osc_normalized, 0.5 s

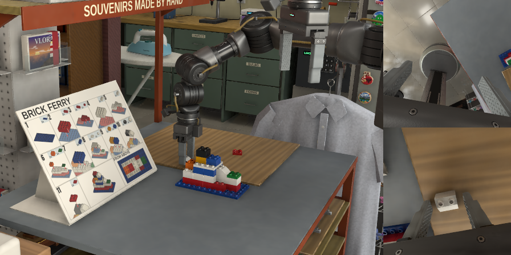R 489 -597 28, 0 0 -100, -65 -76 0, 51. L 457 5 427, 0 0 -100, 0 -100 0, 110. Base. Camera 992 965 639, -30 -91 -30, -95 30 3

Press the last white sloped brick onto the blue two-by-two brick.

[0.000, 0.000, 0.000, 0.000, 0.000, 0.000, 0.69, 0.000, 0.000, 0.000, 0.000, 0.000, 0.000, -1.00, 0.000, 0.000, 0.000]
